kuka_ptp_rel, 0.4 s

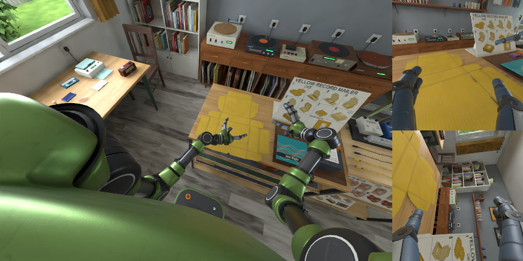R joints 21 21 87 42 -88 -62, 704 -248 216, 68 73 -7, 5 5 100, 126, tips 0 -75 146, 12 74 147, -12 74 147. L joints -20 -5 98 67 -46 25, 591 -40 113, 91 -34 -24, -37 -93 -8, 126, tips 0 75 145, 12 -74 147, -12 -74 147. Torso joints 684. Base. Head 22 59. Camera 97 24 814, 47 19 -86, 38 -93 0

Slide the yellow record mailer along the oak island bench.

R: PTP_REL {A1 0.08, A2 0.20, A3 0.47, A4 0.01, A5 -0.55, A6 0.40}
L: PTP_REL {A1 -0.04, A2 -0.03, A3 0.93, A4 -0.83, A5 -0.33, A6 1.18}
SET_torso({t1 -36.0})
